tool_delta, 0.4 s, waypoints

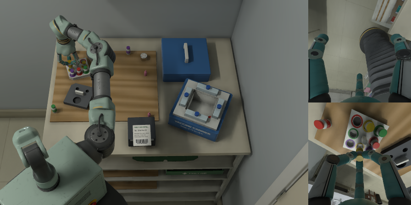R -355 1440 1139, 0 100 0, 17 0 -99, 13, tips 0 -14 146, 13 7 147, -12 7 146. L -625 1277 647, 0 100 0, 67 0 74, 142, tips 0 82 147, 71 -41 147, -71 -41 147. Base. Camera 2362, 3 84 54, 100 -4 0

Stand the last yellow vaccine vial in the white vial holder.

R500500503501500500488t500512494i484491490m516491490 L500500500500500500500 B500500500
